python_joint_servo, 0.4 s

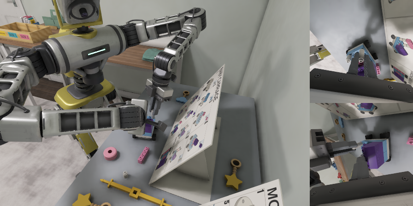R joints 94 33 -105 99 -39 58 11, 352 12 115, -43 63 -64, 37 -53 -76, 0. L joints 110 41 -114 125 -78 60 -22, 334 84 90, -4 -24 -97, 99 -17 0, 14. Torso joints 309. Base. Camera 744 -332 574, -55 57 -61, 72 70 0
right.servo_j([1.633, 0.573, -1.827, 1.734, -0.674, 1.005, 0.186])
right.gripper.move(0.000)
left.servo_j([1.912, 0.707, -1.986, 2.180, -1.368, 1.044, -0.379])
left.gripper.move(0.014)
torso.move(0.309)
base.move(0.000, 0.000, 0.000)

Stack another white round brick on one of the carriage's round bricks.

right.servo_j([1.676, 0.603, -1.826, 1.766, -0.679, 1.035, 0.208])
left.servo_j([1.912, 0.703, -1.987, 2.179, -1.368, 1.048, -0.375])
left.gripper.move(0.000)
